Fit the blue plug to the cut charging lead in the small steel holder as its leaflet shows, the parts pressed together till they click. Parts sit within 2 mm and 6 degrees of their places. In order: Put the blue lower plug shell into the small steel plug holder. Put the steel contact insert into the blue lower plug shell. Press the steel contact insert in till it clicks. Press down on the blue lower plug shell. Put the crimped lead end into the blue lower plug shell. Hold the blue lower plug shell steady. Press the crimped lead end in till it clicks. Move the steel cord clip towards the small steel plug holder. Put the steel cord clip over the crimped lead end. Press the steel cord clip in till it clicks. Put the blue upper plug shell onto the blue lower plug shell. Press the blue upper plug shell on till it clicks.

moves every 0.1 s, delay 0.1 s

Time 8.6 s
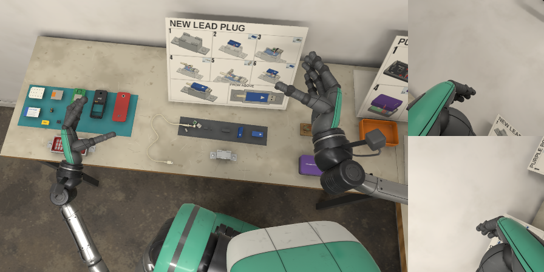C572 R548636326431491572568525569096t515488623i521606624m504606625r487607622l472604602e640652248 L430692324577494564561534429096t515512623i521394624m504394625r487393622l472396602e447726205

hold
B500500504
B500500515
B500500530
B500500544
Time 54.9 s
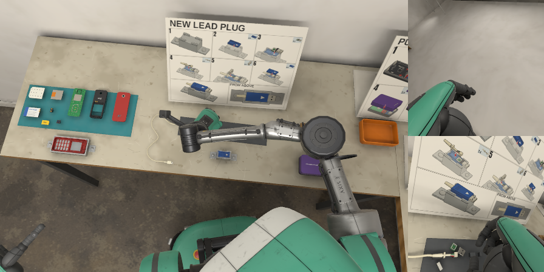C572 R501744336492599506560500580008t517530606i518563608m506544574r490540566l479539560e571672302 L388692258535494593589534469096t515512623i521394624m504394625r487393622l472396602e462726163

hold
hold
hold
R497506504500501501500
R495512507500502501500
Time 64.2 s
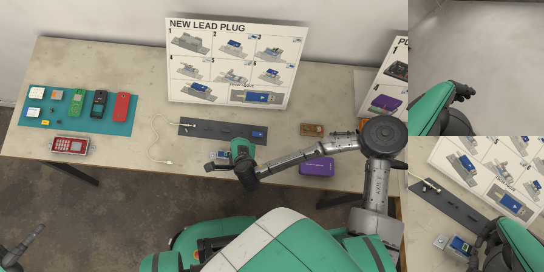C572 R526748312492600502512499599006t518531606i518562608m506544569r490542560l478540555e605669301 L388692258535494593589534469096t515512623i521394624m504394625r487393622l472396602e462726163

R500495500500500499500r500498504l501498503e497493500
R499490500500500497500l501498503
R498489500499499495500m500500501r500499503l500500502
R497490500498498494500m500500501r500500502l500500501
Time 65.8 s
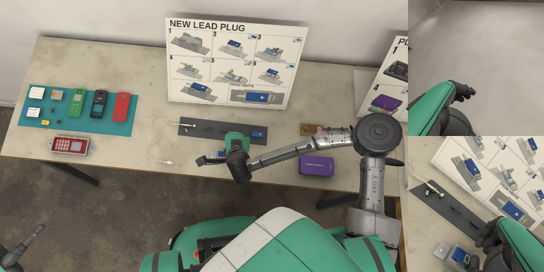C572 R523747316500600500509500600005t517532606i518562608m506544574r490540566l478539560e600667302 L388692258535494593589534469096t515512623i521394624m504394625r487393622l472396602e462726163

R500507500
R501509500
R501510501t501499502
R501511501
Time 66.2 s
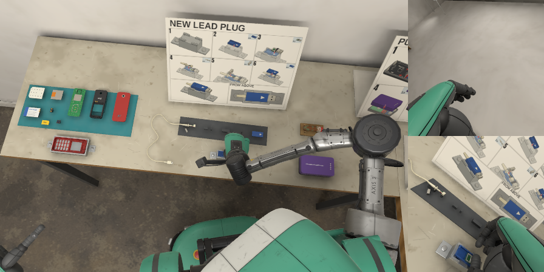C572 R523748316499600500509500600004t517534603i518562608m506544574r490540566l478539560e600668302 L388692257535494593589534469096t515512623i521394624m504394625r487393622l472396602e462726163

R501511502
Rt502497505
hold
Rt502496506
R501509503t502495507
R501504503e497498500
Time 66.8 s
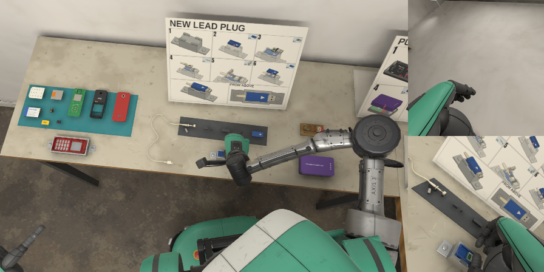C572 R523748315499600500509500600003t517534603i518562608m506544574r490540566l478539560e600669302 L388692257535493593589534469096t515512623i521394624m504394625r487393622l472396602e462726163

R501498502t502494508
R502494499t502494508
R503491495
R505490491501501499500t501496503
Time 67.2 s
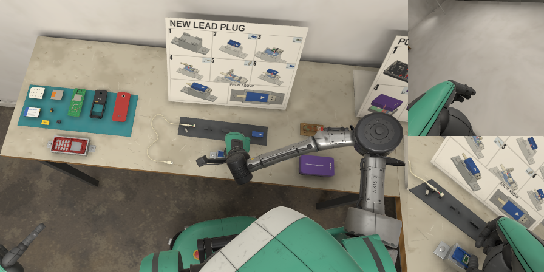C572 R524745315499600500509501600009t519529611i518562608m506544574r490540566l478539560e601666302 L388692258535494593589534469096t515512623i521394624m504394625r487393622l472396602e462726163

R506492489t499501498
R504496492t499504495
hold
hold
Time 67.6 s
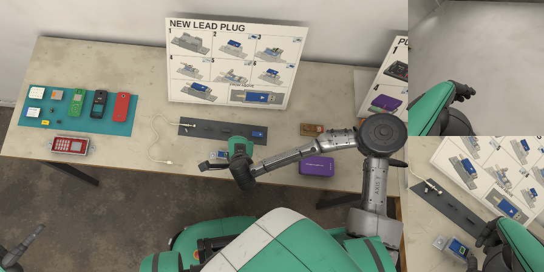C572 R525743312500600501510499600007t518530608i518562608m506544574r490540566l478539560e602665301 L388692258535494593589534469096t515512623i521394624m504394625r487393622l472396602e462726163

Rt499501499
R499500500
R494501502
R488503504499500501500
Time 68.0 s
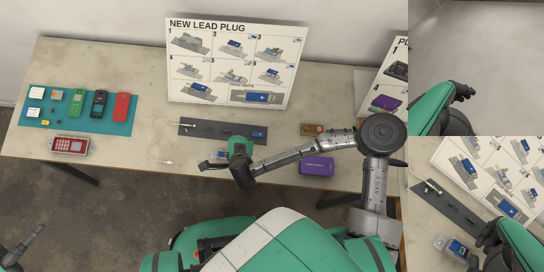C572 R524744313500600501510499600006t517532607i518562608m506544574r490540566l478539560e601666302 L388692258535494593589534469096t515512623i521394624m504394625r487393622l472396602e462726163

R483504506
R483505506e484503503
R487506504e485501502
R493506502
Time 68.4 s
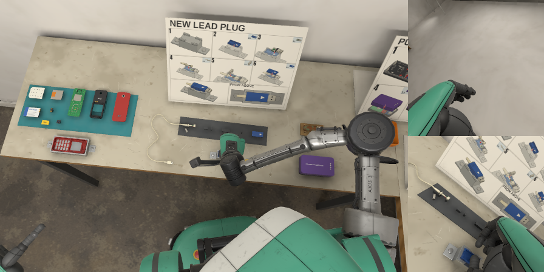C572 R518746315500600499510501600006t517532607i518562608m506544574r490540566l478539560e595667303 L388692258535494593589534469096t515512623i521394624m504394625r487393622l472396602e462726163

R497505501
R499504500
R500503500
R500503500
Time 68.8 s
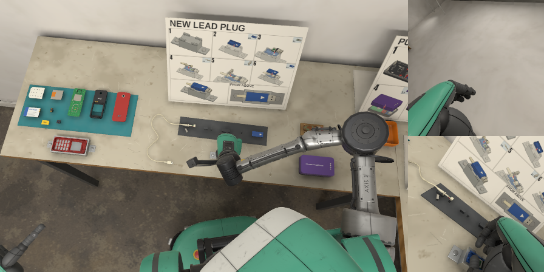C572 R517748315499600500510500600006t517532607i518562608m506544574r490540566l478539560e594668303 L388692258535494593589534469096t515512623i521394624m504394625r487393622l472396602e462726163

R500503500
R501503500
R501503500t501500500
hold
hold
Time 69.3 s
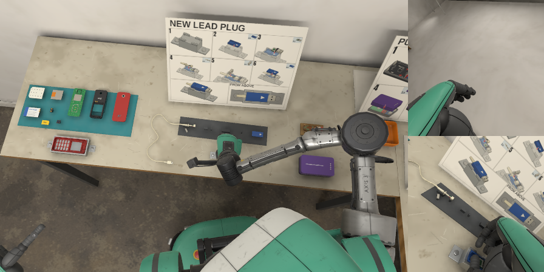C572 R517748315499600500510500600005t517533605i518562608m506544574r490540566l478539560e594668303 L388692258535494593589534469096t515512623i521394624m504394625r487393622l472396602e462726163

R501496500t501499501
R501489499
R502485498
R503485497
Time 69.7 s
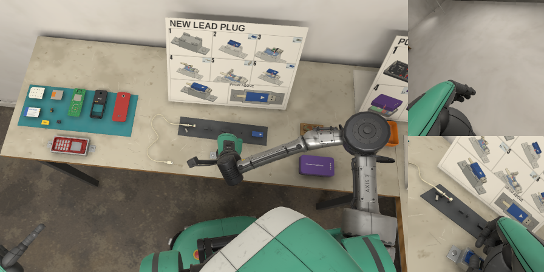C572 R517745315499600500510501600006t518532606i518562608m506544574r490540566l478539560e595667303 L388692258535494593589534469096t515512623i521394624m504394625r487393622l472396602e462726163

R503490497t499500500
hold
R500500500
hold
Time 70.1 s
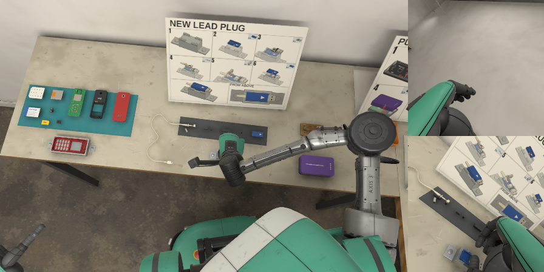C572 R518742314499600500510500600006t517532606i518562608m506544574r490540566l478539560e596666303 L388692258535494593589534469096t515512623i521394624m504394625r487393622l472396602e462726163

hold
hold
R498494501
R495488505
R486489514e489494500
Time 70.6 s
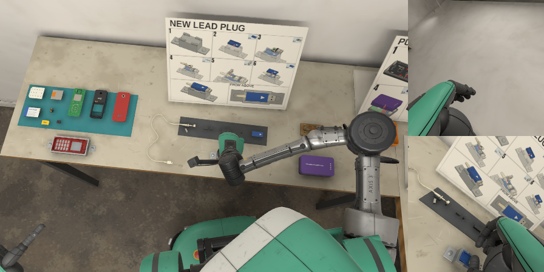C572 R517740315499600500510500600006t517532606i518562608m506544574r490540566l478539560e596665302 L388692258535494593589534469096t515512623i521394624m504394625r487393622l472396602e462726163

R476494522e479497501
R467498529500500499500
R464499533
R463500534501501500500
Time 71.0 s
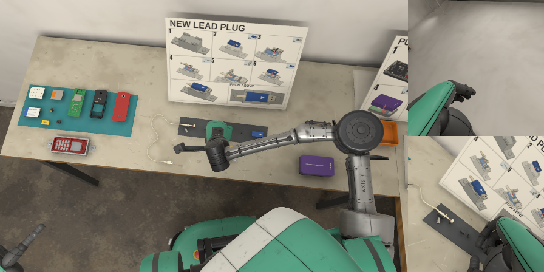C572 R505738326501600499510501599006t517532606i518562608m506544574r490540566l478539560e585666303 L388692258535494593589534469096t515512623i521394624m504394625r487393622l472396602e462726163

R465500533
R472502526
R480506518501500500500e478505497
R489509510
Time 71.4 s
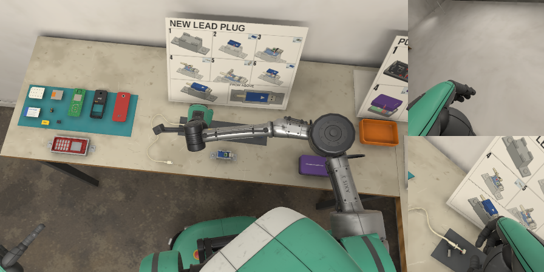C572 R493740337501600500511500599006t517532606i518562608m506544574r490540566l478539560e573669302 L388692258535494593589534469096t515512623i521394624m504394625r487393622l472396602e462726163

R495510505
R499507502
hold
hold
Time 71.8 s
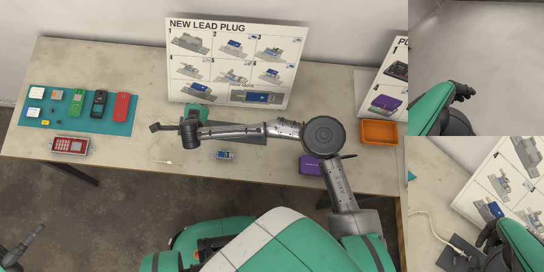C572 R492743339501600500511500599006t517532606i518562608m506544574r490540566l478539560e571671302 L388692258535494593589534469096t515512623i521394624m504394625r487393622l472396602e462726163

hold
R497506500
R493513501
R493515501
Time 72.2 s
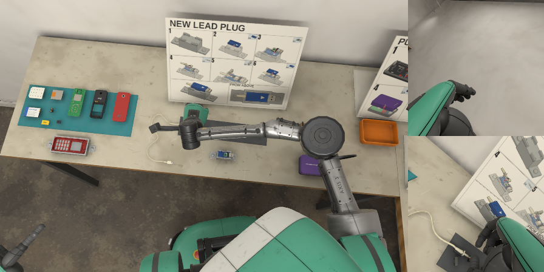C572 R491744339501600500511500599006t517532606i518562608m506544574r490540566l478539560e571671302 L388692258535494593589534469096t515512623i521394624m504394625r487393622l472396602e462726163

R496513500
R498511500
R499509500
hold
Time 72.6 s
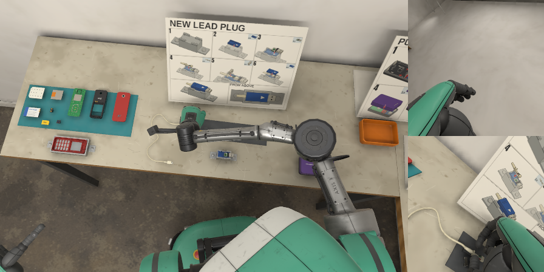C572 R489750339501600500511500599006t517532606i518562608m506544574r490540566l478539560e567676302 L388692258535494593589534469096t515512623i521394624m504394625r487393622l472396602e462726163

R500502500
R500500500
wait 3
Rt500505500i500495500
hold
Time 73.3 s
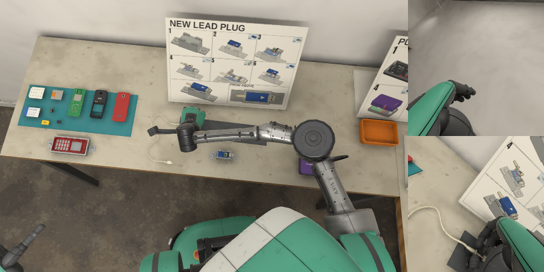C572 R489751339501600500511500599006t517532606i518562608m506544574r490540566l478539560e567676302 L388692258535494593589534469096t515512623i521394624m504394625r487393622l472396602e462726163

Ri501495500
Ri501495500
Ri501495500
Rt500499500i500499500
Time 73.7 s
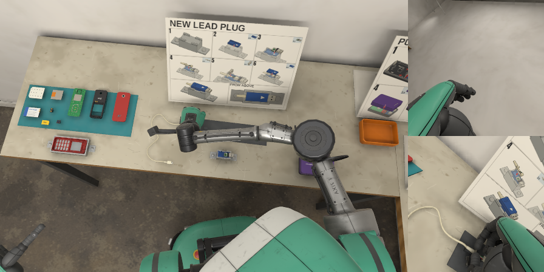C572 R489751339501600500511499599000t517537606i519557608m506544574r490540566l478539560e567676302 L388692258535494593589534469096t515512623i521394624m504394625r487393622l472396602e462726163

Rt500499499i500498498r500500499
Rt501502498i501497497m500500497r500500497l501500497
R500498500t501502498
R500494500t501504498i501496498m500500497r500500497
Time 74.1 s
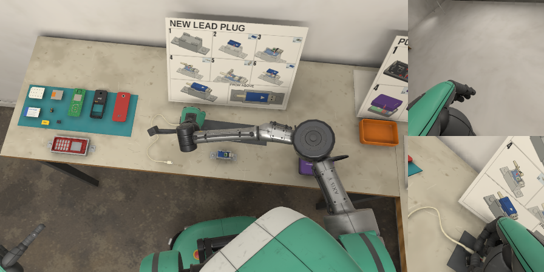C572 R489751339501600500511500599000t518535606i519555607m507544573r490540564l479539558e567676302 L388692258535494593589534469096t515512623i521394624m504394625r487393622l472396602e462726163

R500492500i500496499m500500497r500500497l501501497
R500491500m500500497
R500493500m500500497r500500497
Rm500500497r500500497l500501498
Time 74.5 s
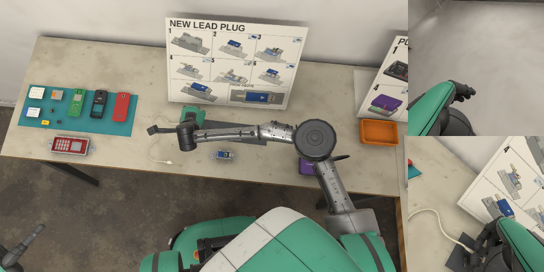C572 R489747339501600501511499599000t518535606i519555608m507544569r490540561l479540555e568674302 L388692258535494593589534469096t515512623i521394624m504394625r487393622l472396602e462726163

hold
Rm500500497r500501498
Rm500501498l500501499
R501495500
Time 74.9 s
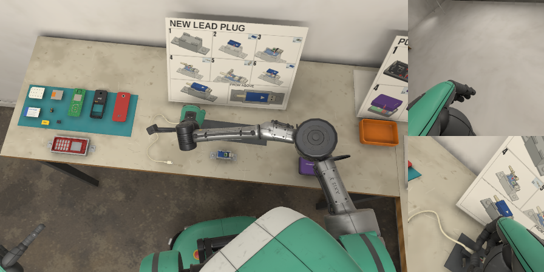C572 R489747339501600500511500599000t518535606i519555608m507544565r490541558l479541553e568674302 L388692258535494593589534469096t515512623i521394624m504394625r487393622l472396602e462726163

R501487499e502490500
R501482496r500501499
R502483491501501501500
R504488485501503502500
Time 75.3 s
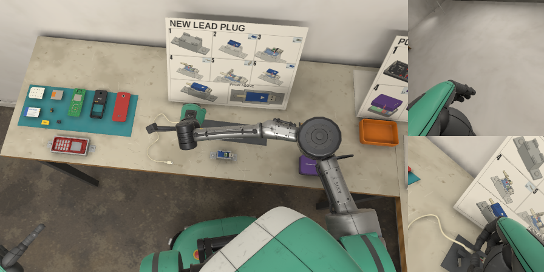C572 R490741338500600501512499599000t518535606i519555608m507545565r490542558l479541552e569670302 L388692258535494593589534469096t515512623i521394624m504394625r487393622l472396602e462726163

R506493479500505502500
R508497476500505502500
R509499475500505502500e507497501
R511500476500504502500e508496501
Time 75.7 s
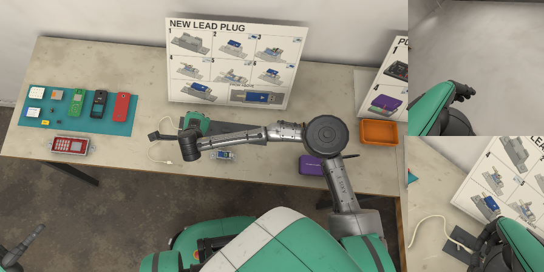C572 R492739328497600502518499598000t518535606i519554608m507545565r490542557l479541552e572669302 L388692258535494593589534469096t515512623i521394624m504394625r487393622l472396602e462726163

R513500478500502502500t500504498i501495497e510494501
R516501481500500502500e515496502
R519500484500498502500t500504499i501496498
R522500487500496502500
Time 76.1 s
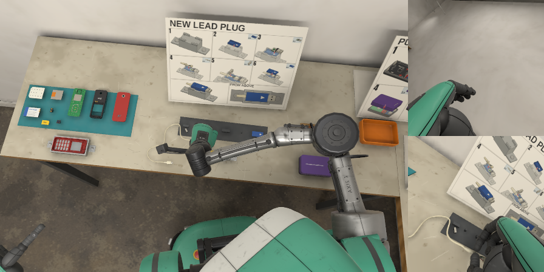C572 R499740320493600503519499598000t518535606i519554608m507545565r490542557l479541552e579667303 L388692258535494593589534469096t515512623i521394624m504394625r487393622l472396602e462726163

R524500489500494502500t499503499m500500501r500500501
R526500490500493502500l500499501
R527500491500493502500m500499502r500500502
R524502492500494501500i500497498l500499502e530495498
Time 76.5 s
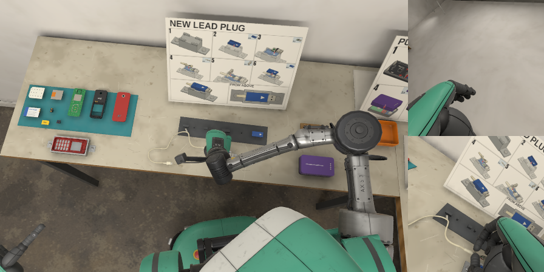C572 R509740315490599503510498599000t517535607i519554608m507544566r490542558l478541553e592666303 L388692258535494593589534469096t515512623i521394624m504394625r487393622l472396602e462726163

R520506494500494501500e523498497
R513510495500496501500e515502498
R507512498
R503511499
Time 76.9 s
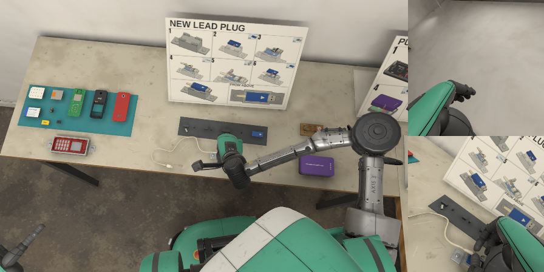C572 R515742313488599502504498600000t517535607i519554608m507544567r490542560l478540554e599666302 L388692258535494593589534469096t515512623i521394624m504394625r487393622l472396602e462726163

hold
R500501500
hold
hold
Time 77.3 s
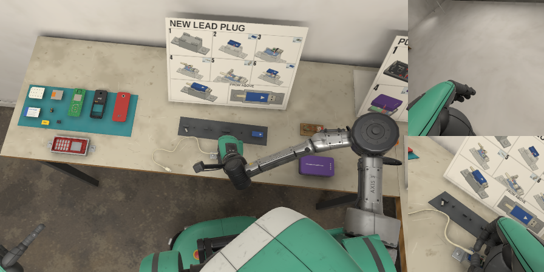C572 R515745313488599502505498600000t517535607i519554608m507544567r490542560l478540554e599667302 L388692258535494593589534469096t515512623i521394624m504394625r487393622l472396602e462726163

hold
hold
hold
Rm500500501r500499501
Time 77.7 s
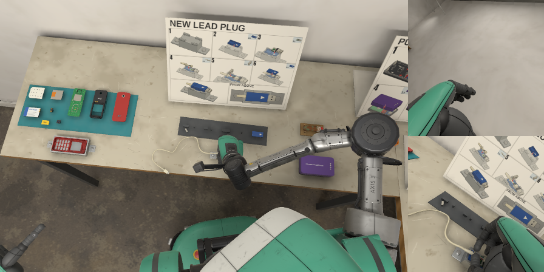C572 R515745313488599502505498600000t517535607i519554608m507544567r490542560l478540554e599667302 L388692258535494593589534469096t515512623i521394624m504394625r487393622l472396602e462726163

hold
hold
hold
hold
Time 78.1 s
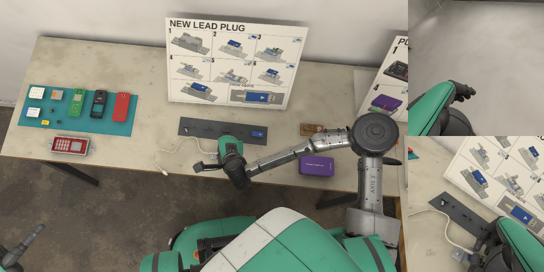C572 R515745313488599502505498600000t517535607i519554608m507544567r490541560l478540554e599667302 L388692258535494593589534469096t515512623i521394624m504394625r487393622l472396602e462726163

hold
hold
R500500500500501502500
R500501500500502504500
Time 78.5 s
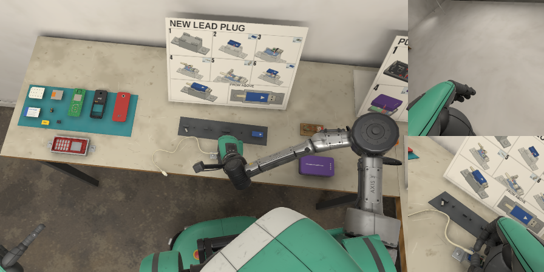C572 R515745313487599502505498600000t517535607i519554608m507544567r490541560l478540554e599668302 L388692258535494593589534469096t515512623i521394624m504394625r487393622l472396602e462726163

R501501500500502505500
R501501501500502505500
R501501501499503506500
R500501500499503506500
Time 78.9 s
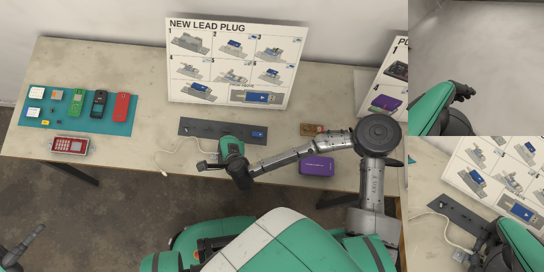C572 R515745313480598502509499600000t517535607i519554608m507544567r490541560l478540554e602669302 L388692258535494593589534469096t515512623i521394624m504394625r487393622l472396602e462726163

R500500500500503505500
R501500500500503505500
R501501500500503505500
R501501500500502505500
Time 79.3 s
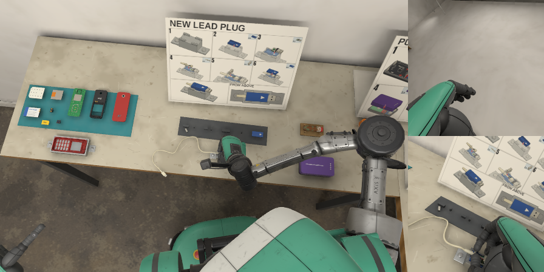C572 R515746313473596503513500599000t517535607i519554608m507544567r490541560l478540554e605671301 L388692258535494593589534469096t515512623i521394624m504394625r487393622l472396602e462726163

hold
hold
hold
hold
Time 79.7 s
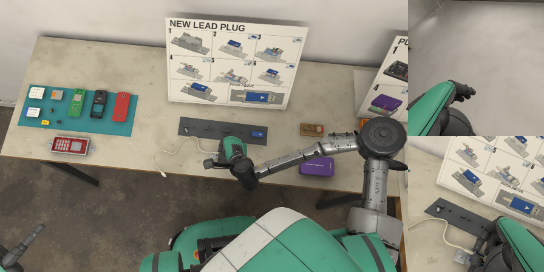C572 R515746314470595503514501599000t517535607i519554608m507544567r490541560l478540554e606672301 L388692258535494593589534469096t515512623i521394624m504394625r487393622l472396602e462726163

hold
hold
hold
hold
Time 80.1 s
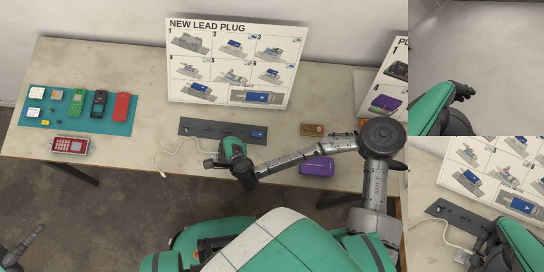C572 R515746314470595504514501599000t517535607i519554608m507544567r490541560l478540554e606672301 L388692258535494593589534469096t515512623i521394624m504394625r487393622l472396602e462726163

hold
hold
R500500500499501501500
R500501500498501503500
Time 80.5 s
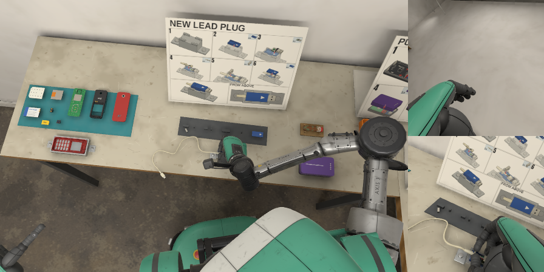C572 R515746314470595503514501599000t517535607i519554608m507544567r490541560l478540554e606672301 L388692258535494593589534469096t515512623i521394624m504394625r487393622l472396602e462726163

R500501500498501503500
R500501500498500503500e504499499
R500501500
R500502500
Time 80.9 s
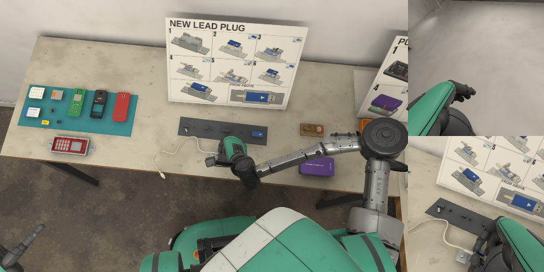C572 R515746314466594501514504599000t517535607i519554608m507544567r490541560l478540554e607672301 L388692258535494593589534469096t515512623i521394624m504394625r487393622l472396602e462726163

R500502500
R500503500
R501502501
R501502501
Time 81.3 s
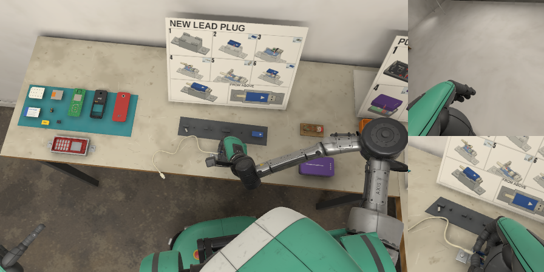C572 R515747314466594501514504599000t517535607i519554608m507544567r490541560l478540554e607673301 L388692258535494593589534469096t515512623i521394624m504394625r487393622l472396602e462726163

hold
R500501500
hold
R500501500
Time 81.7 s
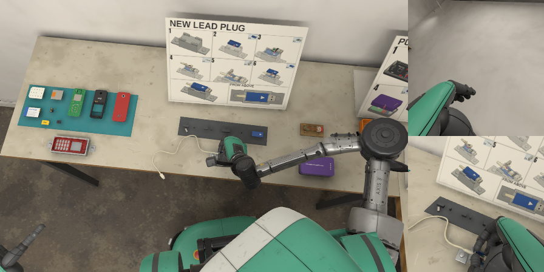C572 R515748314466594501514504599000t517535606i519554608m507544567r490541560l478540554e607673301 L388692258535494593589534469096t515512623i521394624m504394625r487393622l472396602e462726163

hold
hold
R500501500500501502500t501503499
R500501499500501504500t501504498
R500501499500500505500r499501499
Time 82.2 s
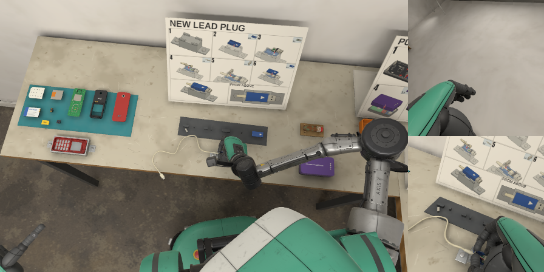C572 R515748314464593501515504599000t517535606i519554608m507544567r490541560l478540554e608674301 L388692258535494593589534469096t515512623i521394624m504394625r487393622l472396602e462726163

R500501499500499505500i501496498m500501499r499501498l500501499
Rt501505498m500501498
R500501500500500501500r500500498l501501498
Rm500500498
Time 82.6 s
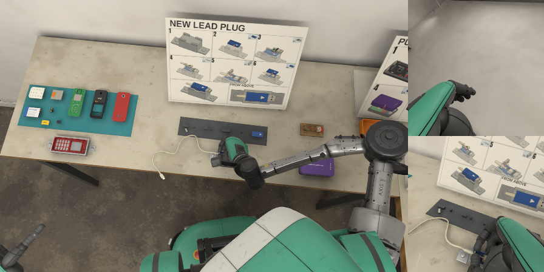C572 R515748314459591501514505599000t517535606i519554608m507545566r490542559l478541553e611675300 L388692258535494593589534469096t515512623i521394624m504394625r487393622l472396602e462726163

hold
hold
hold
Rt501503499i500497499
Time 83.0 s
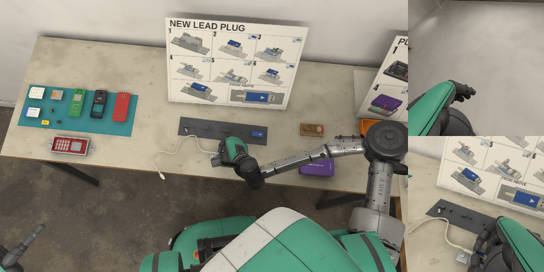C572 R515748314459591501514505599000t517535606i519554608m507544565r490542558l479541552e611675300 L388692258535494593589534469096t515512623i521394624m504394625r487393622l472396602e462726163

Rt500501500i500499500
Rt500499500i500501500
Rt500498500i500502500
Rt500497500i500503500
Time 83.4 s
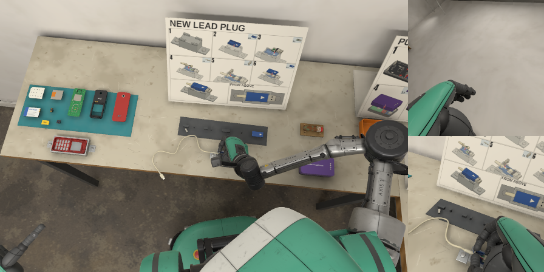C572 R515748314459591501514505599000t517535606i519555608m507544565r490542558l479541552e611675300 L388692258535494593589534469096t515512623i521394624m504394625r487393622l472396602e462726163

Rt500496500i500503500
Rt500496501i500504501
Rt500496501i500504501
R500499500i499503501
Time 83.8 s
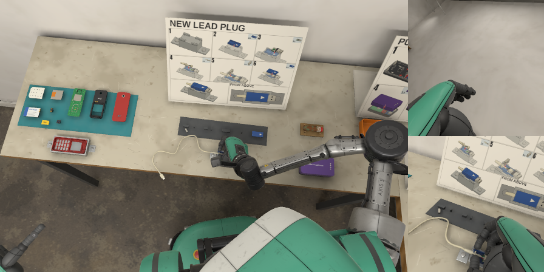C572 R515748314460591501514505599004t517532606i519558608m507544565r490542558l479541552e611675300 L388692258535494593589534469096t515512623i521394624m504394625r487393622l472396602e462726163

R501496499500500499500i499503501
R502492499500500496500t500498500i500501500
R504492499501499492500t500501500i500501500m500499503r500500502l500499502
R506494499501498488500t500503500m500500506r500499504l500500503e490485503
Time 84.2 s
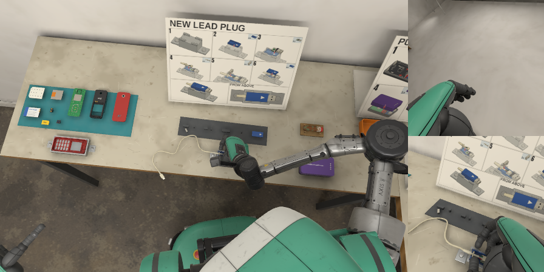C572 R516746313465594501514504599008t517529607i519561608m507544565r490542558l479541553e610673300 L388692258535494593589534469096t515512623i521394624m504394625r487393622l472396602e462726163

R507496499500497486500t500504500m500500506l500499503e488485503
R508497499500498486500m500500506r500500504l500500503e486487502
R508497498500498486500
R507496498500498486500m500500503r500500502l500500502
